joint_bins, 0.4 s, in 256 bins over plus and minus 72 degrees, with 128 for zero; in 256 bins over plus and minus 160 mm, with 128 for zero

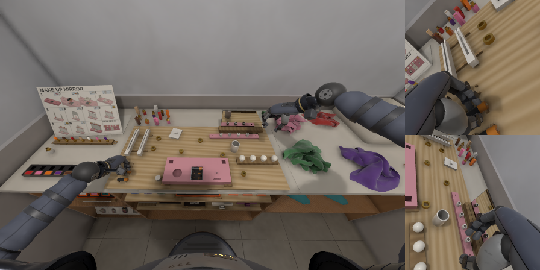R joints 85 67 -87 94 105 -55 -28, 560 -306 1033, 0 0 -100, 64 77 0, 31, tips 16 23 125, 24 69 126, 6 70 125, -10 40 66, -21 39 60. L joints -12 55 -6 111 35 -53 27, 449 386 830, 0 1 -100, -100 0 0, 9, tips 15 -33 124, 24 -58 125, 6 -57 125, -9 -40 63, -21 -39 57. Torso joints 746. Base. Head 0 48. Camera 129 0 1456, 67 0 -74, 0 -100 0

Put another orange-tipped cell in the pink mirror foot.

128 128 128 128 128 128 128 82 128 128 128 128 128 128 128 128 128 128 128 128 128 128 128 133 126 126 141 122 113 136 0 128 128 128 128 128 128 128 128 128 128 127 125 128 127 125 128 128 128 128 128 128
